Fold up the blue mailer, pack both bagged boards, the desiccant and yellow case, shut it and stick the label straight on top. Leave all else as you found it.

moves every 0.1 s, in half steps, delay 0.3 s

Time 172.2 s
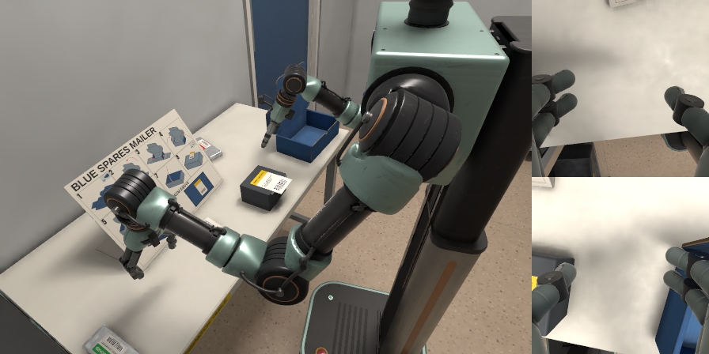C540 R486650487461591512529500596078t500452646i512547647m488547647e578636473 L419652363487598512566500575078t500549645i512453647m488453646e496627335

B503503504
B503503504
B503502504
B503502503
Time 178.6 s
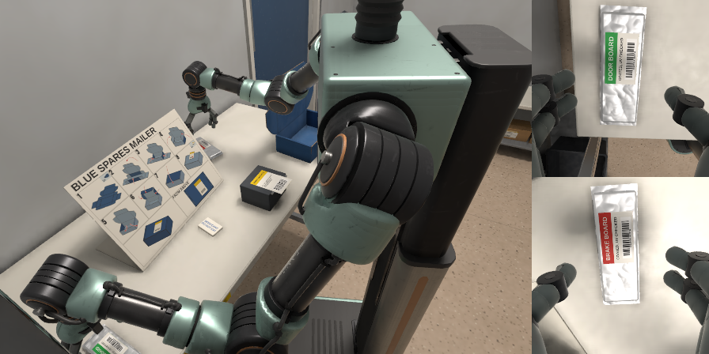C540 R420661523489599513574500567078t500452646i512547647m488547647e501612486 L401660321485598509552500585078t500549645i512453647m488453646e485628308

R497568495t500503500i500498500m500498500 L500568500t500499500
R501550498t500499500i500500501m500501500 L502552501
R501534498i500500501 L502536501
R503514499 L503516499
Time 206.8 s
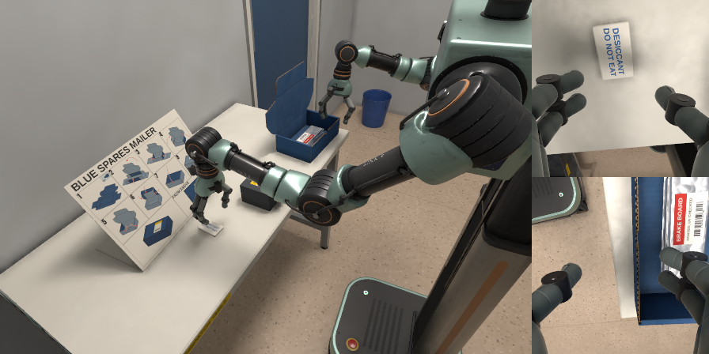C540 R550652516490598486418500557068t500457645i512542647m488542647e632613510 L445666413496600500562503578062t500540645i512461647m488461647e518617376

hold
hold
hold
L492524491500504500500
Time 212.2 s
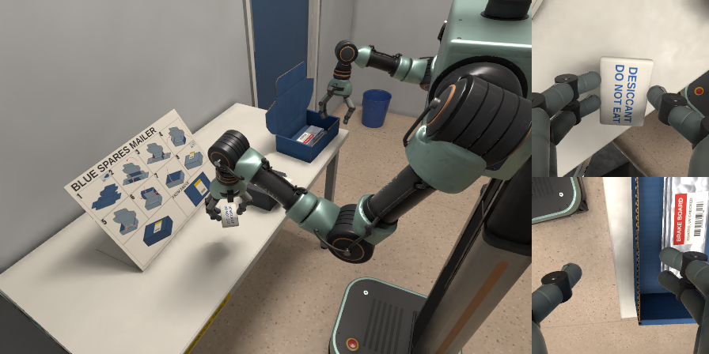C540 R550652516490598486418500557068t500457645i512542647m488542647e632613510 L460654399483597517597513521040t500532645i512475646m488475647e534632359

hold
B499500495
B497499485
L503498499500502500500 B495499473
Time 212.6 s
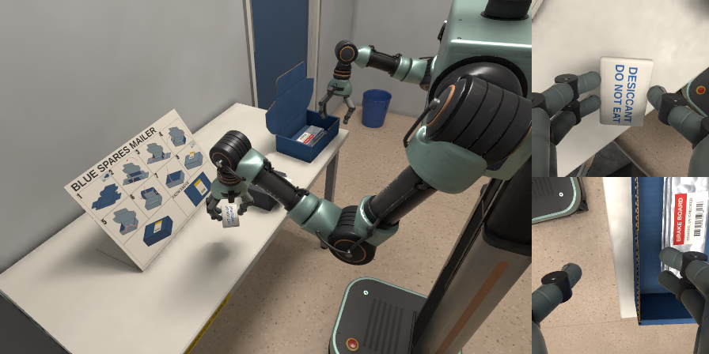C540 R550652516490598486418500557068t500457645i512542647m488542647e632613510 L460654399483597517597513522040t500532645i512475646m488475647e534632359

B494499463
L503496499500500500500 B492498453
L501498498 B490498443
B489498437
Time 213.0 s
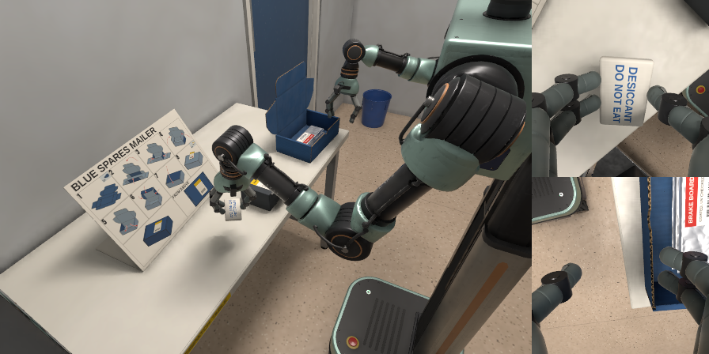C540 R561652520489598487422500563068t500457645i512542647m488542647e642613507 L463654409485597518598513514040t500532645i512475646m488475647e534632364

B488498431
B487498427
B486498423
B487498423
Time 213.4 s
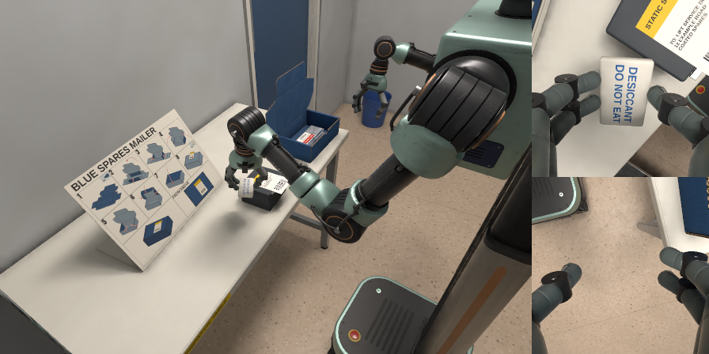C540 R590652524487598489435500576068t500457645i512542647m488542647e668613497 L473654434489597520599512495040t500532645i512475646m488475647e534632376

B486497421
B487498426
B487498428
B489498434
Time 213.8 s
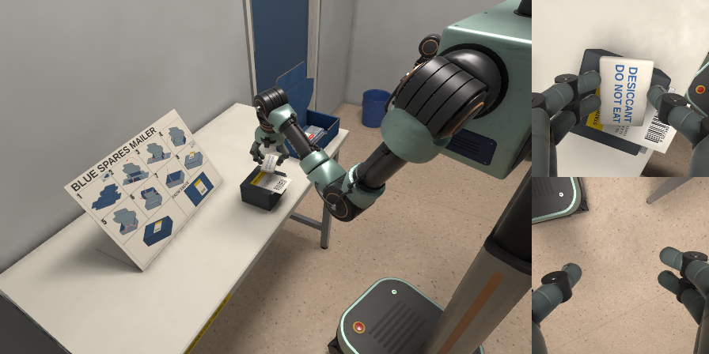C540 R632652521484598493458500591068t500457645i512542647m488542647e696613477 L496654466495597523594512469040t500532645i512475646m488475647e538632391

B490498440
B491498449
B492498457
B494499466
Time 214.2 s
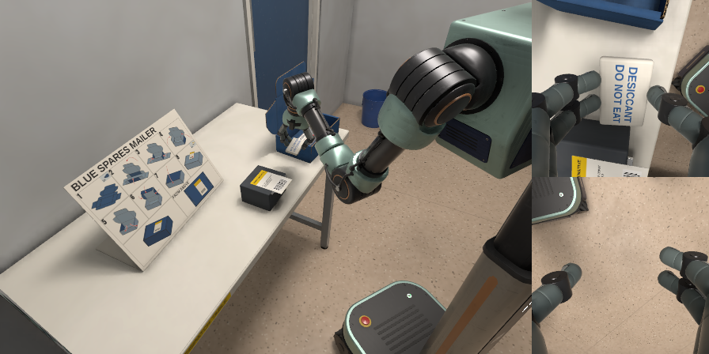C540 R659652513483598496475500597068t500457645i512542647m488542647e717613455 L515653482498597523587513453040t500532645i512475646m488475647e544632404

B496500477
B498500489
hold
hold
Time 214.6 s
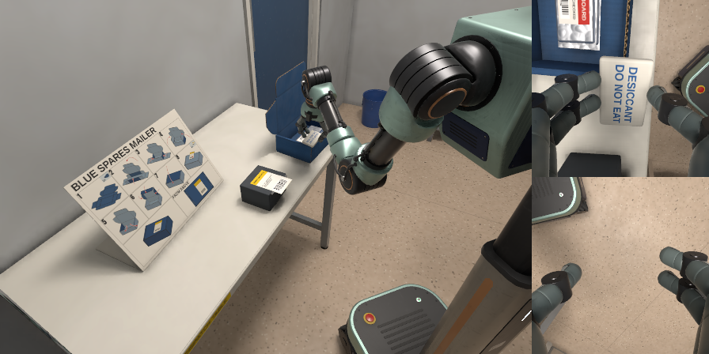C540 R675652505483598498486500599068t500457645i512542647m488542647e725613442 L528653491501597523582513444040t500532645i512475646m488475647e549632409

hold
hold
hold
hold
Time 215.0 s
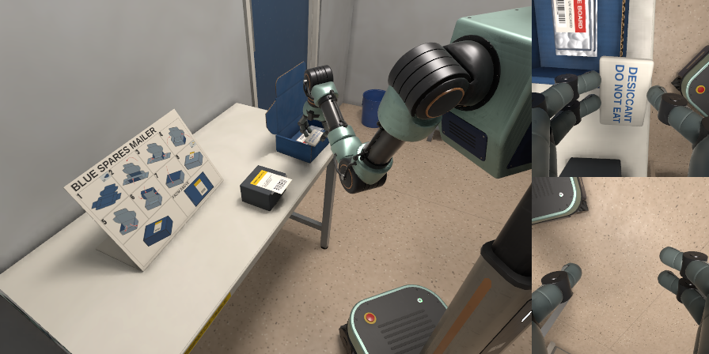C540 R675652506483598497486500599068t500457645i512542647m488542647e726613441 L528654491501597523582512443040t500532645i512475646m488475647e549632409

hold
R484498484504506501500t500502500i500499500m500499500 L495496539488500498500
R467498472505512504500t500505500i500496500m500496500 L495492578478498497500
R462500470505516504500t500501500i500499500m500499500 L485494588478498497500
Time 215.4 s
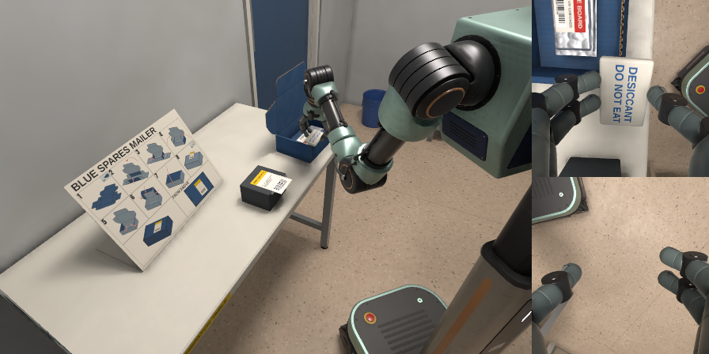C540 R674652505483598498486500599068t500457645i512542647m488542647e726613441 L528654492501598522582512443040t500532645i512475646m488475647e549632409

R463500471507516504500 L471508574484500497500
R464498464507514504500 L459520564491500497500
R460496461506514506500 L461540542496500499500
R457498460508518507500 L464558524
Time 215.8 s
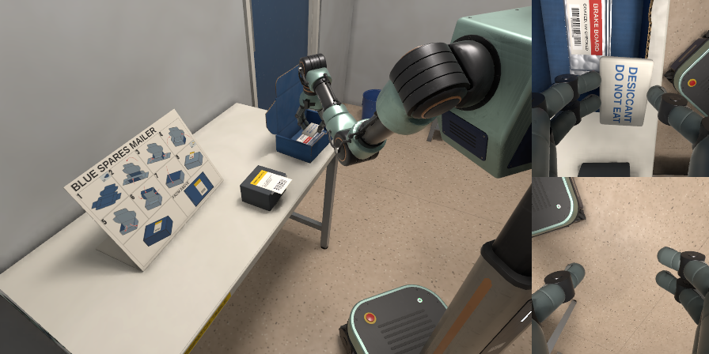C540 R666652499480598505498495600065t500459645i512540647m488540647e725616436 L524655510504600507582500443040t500532645i512475646m488475647e545618431

R455498459509518505500 L478568509
R456498462507518504500 L490566503
R456500462506518506500 L498548499
R459500465507516504500 L499528497
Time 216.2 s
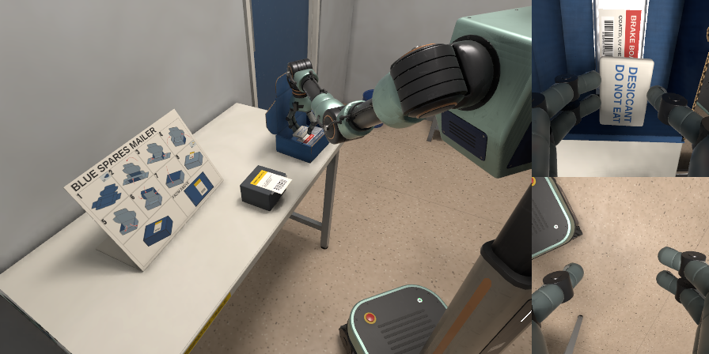C540 R658652492477597513509489599065t500458645i512541647m488541647e719623427 L518666515505600505582499443040t500532645i512475646m488475647e540611437

R478498478
R492498491
R500500500500500500500
L503500499
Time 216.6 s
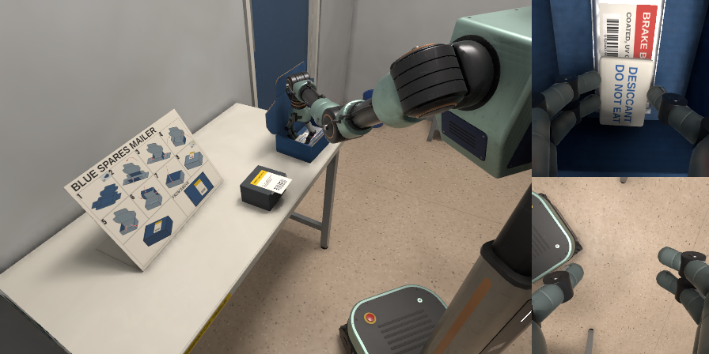C540 R650652485476595519520485597065t500458645i512541647m488541647e704632416 L517673515504600506582500443040t500532645i512475646m488475646e540611437

hold
Lt500489498i500508498m500508498
Lt500495499i500504499m500504499
Lt500501500i500499500m500500501
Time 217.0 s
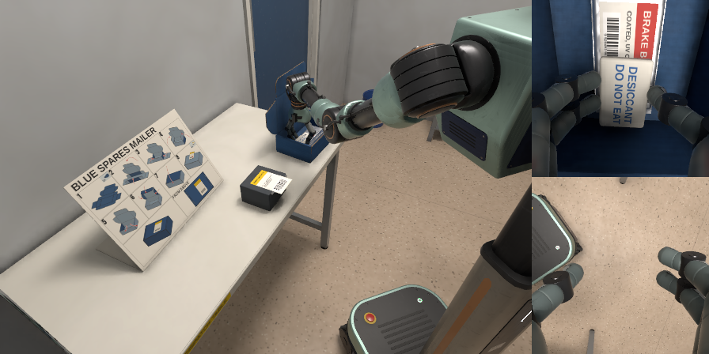C540 R650653486476595519521486597065t500458645i512541647m488541647e703633416 L518674516504600506582500443040t500532645i512475646m488475646e540611436

L501500498t500502500i500498500m500498500
Lt500502500i500497500m500497500
Lt500503500i500496500m500495500
R501498498 Lt500503500i500496500
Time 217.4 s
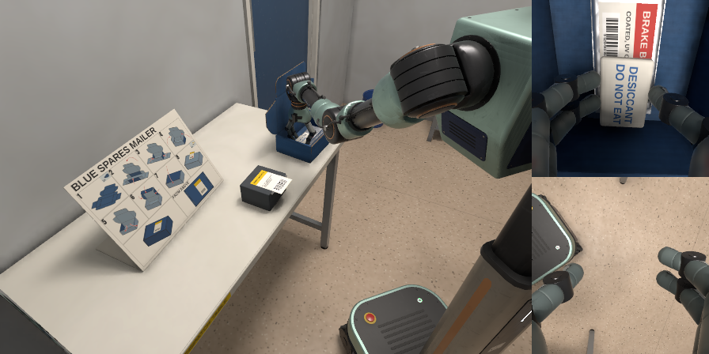C540 R650652486476595519520486597065t500458645i512541647m488541647e703633416 L518674515504600506582500443043t500535645i512474647m488475647e540611436

Lt500502500i500494500m500493500
Lt500498500m500495500
hold
hold
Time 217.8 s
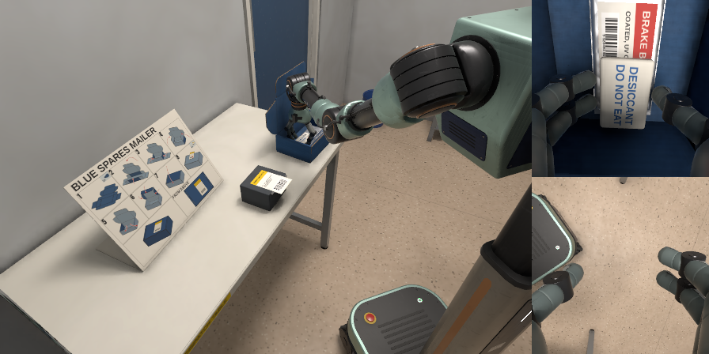C540 R650652486476595519520486597065t500458645i512541647m488541647e704633416 L518674516504600506582500443052t500537645i512468647m488468646e540611436

L499486497
L499464497
L501440498
L501420496
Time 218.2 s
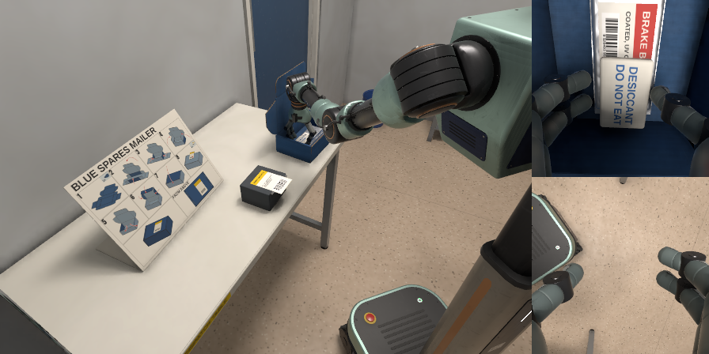C540 R650652486476595519520486597065t500458645i512541647m488541647e704632416 L517672516504600506582500443052t500535645i512467647m488466646e540611436

L511420480500502500500
L524438453502504501500
L533462433506510502500
L535478421510520501500
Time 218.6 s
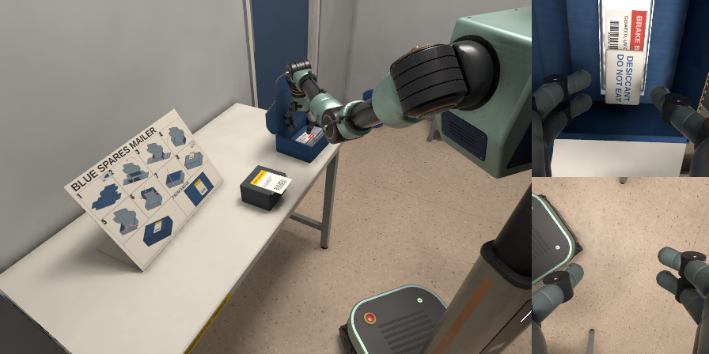C540 R650652486476595519520486597065t500458645i512541647m488541647e704632416 L518658514504600506582500442052t500535645i512467647m488466646e540612435

L535492417515526501500
L533500416515528501500
L532502418514530503500
L531502420516530503500
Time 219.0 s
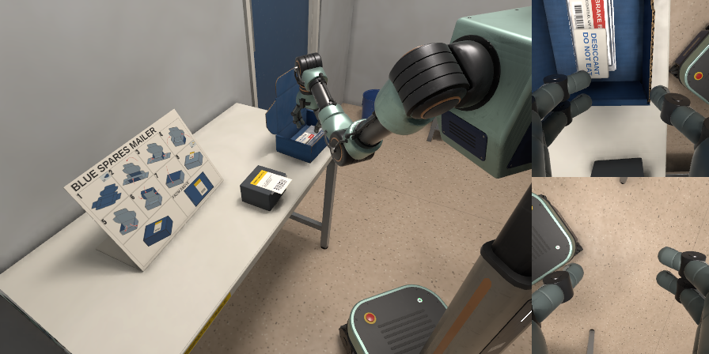C540 R650652486476595519520486597065t500458645i512541647m488541647e704632416 L525652499504599514574507433052t500535645i512467647m488466646e545626421

L531500422516528501500
L531502422515528501500
L531502420515528501500
L531500422516528501500
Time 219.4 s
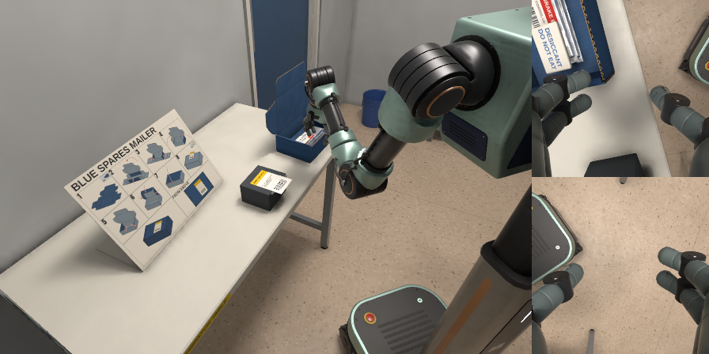C540 R650652486476595519520486597065t500458645i512541647m488541647e704633416 L533652479507596527555519418052t500535645i512467647m488466646e549635400

L529500421516528501500
L530502419516528501500
L526500437512522502500
L515498467506512500500
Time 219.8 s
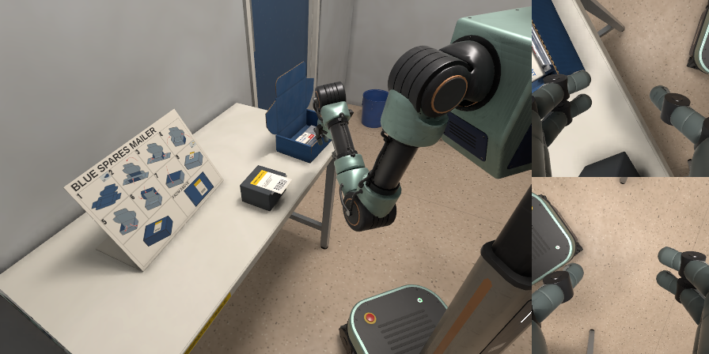C540 R650652486476595519520486597065t500458645i512541647m488541647e703633416 L540652462512592537536530412052t500535645i512467647m488466646e546638376

hold
L499500502
hold
R504500499501496496500
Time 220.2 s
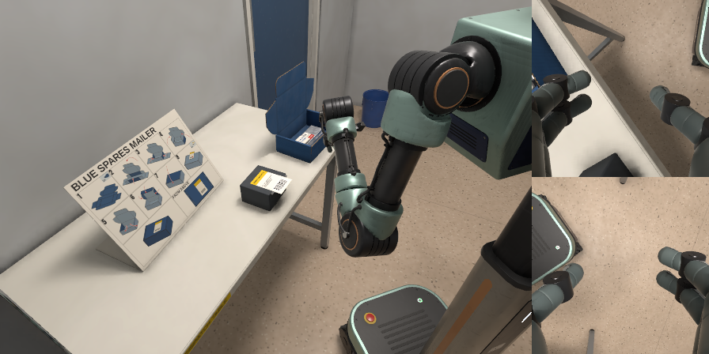C540 R650652486476595519520486597065t500458645i512541647m488541647e703633416 L542652456514591540529534411052t500535645i512467647m488466646e541635362

R514500503504488487500
R523502506509480480500
R525502506510478478500
R525502506508478477500
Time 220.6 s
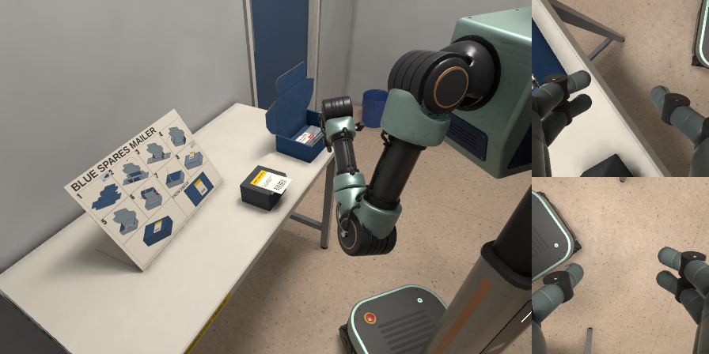C540 R651653486479596520516484597065t500458645i512541647m488541647e702633416 L542653456515591539529534411052t500535645i512467647m488466646e541635362

R525502508508478477500
R525504506510478478500
R527504507510478478500
R525502506510478478500
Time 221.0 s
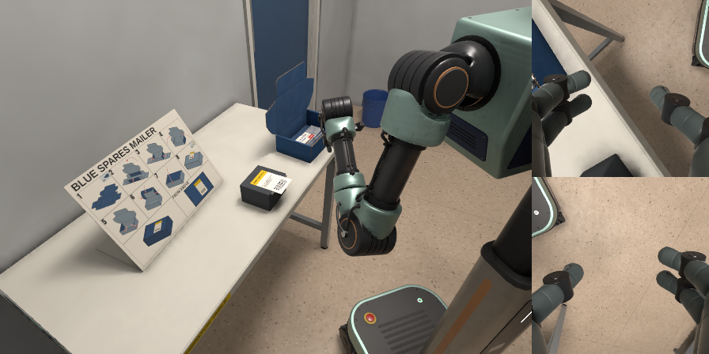C540 R657654489493597524493476597065t500458645i512541647m488541647e697635415 L542653456515591539529534411052t500535645i512467647m488466646e541635362

R525502506508480477500
R521502505506484481500
hold
hold
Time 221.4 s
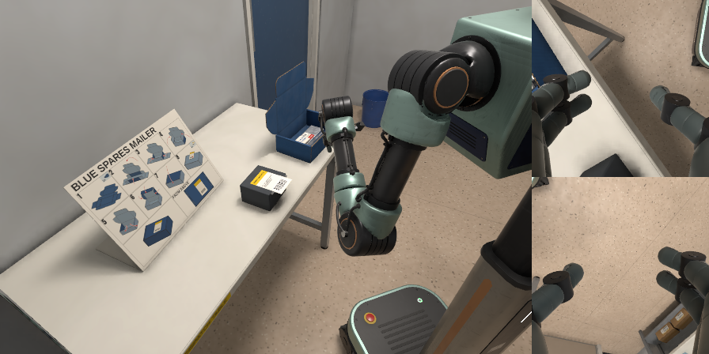C540 R663655491505595529474473593065t500458645i512541647m488541647e693636412 L542653456515591539529534411052t500535645i512467647m488466646e541635362

hold
R501494498 L501494498
R501482498e501484498 L501482498e500484500
R501466498e499466497 L501466498e502466501
R501456498e500458500 L501454498e500458500
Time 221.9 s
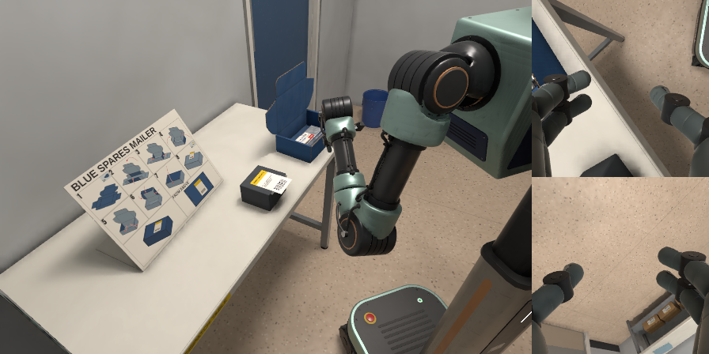C540 R664655491507595530471473592065t500458645i512541647m488541647e692636411 L542652456515591539529534411052t500535645i512467647m488466646e541635362

R501454498500498500500e502458501 L501454496e497458501
R501460498e501460498 L501460498e500460500
R501472498e499466496 L501472498e505468497
hold
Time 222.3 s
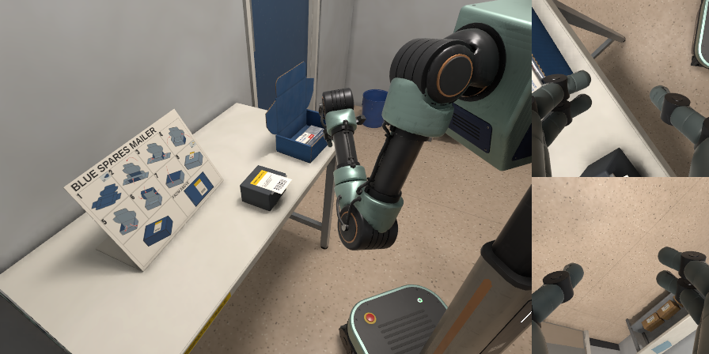C540 R664646491507595531471473592065t500458645i512541647m488541647e692628411 L542644456515591539529534411052t500535645i512467647m488466646e540627363

hold
hold
hold
hold
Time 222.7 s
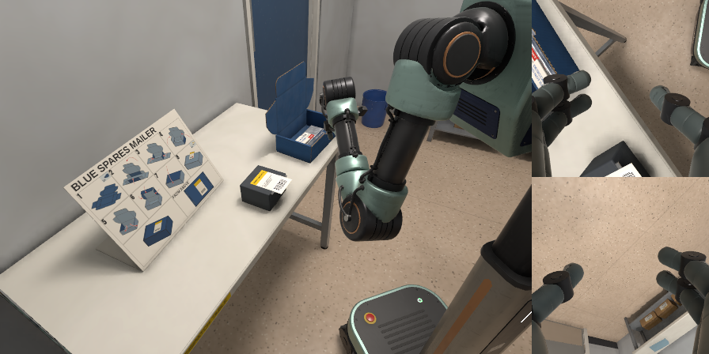C540 R664643491507595530470473592065t500458645i512541647m488541647e692624410 L542640456515591539529534411052t500535645i512467647m488466646e541622362

B500500501
B500502507
B501504516
B501507525
B501509534
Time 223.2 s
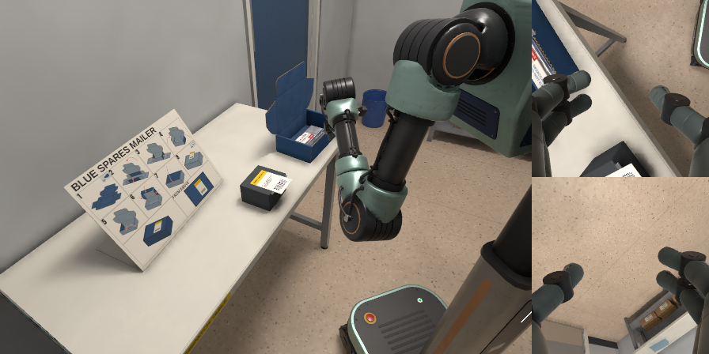C540 R663643491506595531470473591065t500458645i512541647m488541647e692624411 L542640455514591539530534411052t500535645i512467647m488466646e541623361

B501511542
B502514551
B502516558
B502517565
